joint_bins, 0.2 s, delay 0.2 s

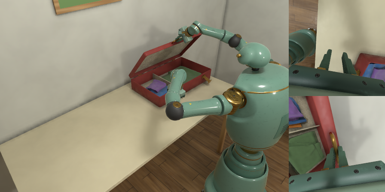R joints 124 8 -86 55 -140 88 -66, 739 -70 421, 79 -2 -62, 62 0 79, 10. L joints 118 71 -95 128 132 -112 2, 414 306 190, 10 1 -99, 99 -2 10, 30. Torso joints 256. Base. Camera -330 1157 1037, 63 -52 -57, -65 -76 -4

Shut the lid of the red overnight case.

128 135 127 145 125 131 139 17 128 129 128 129 128 128 128 70 128 128 128 128
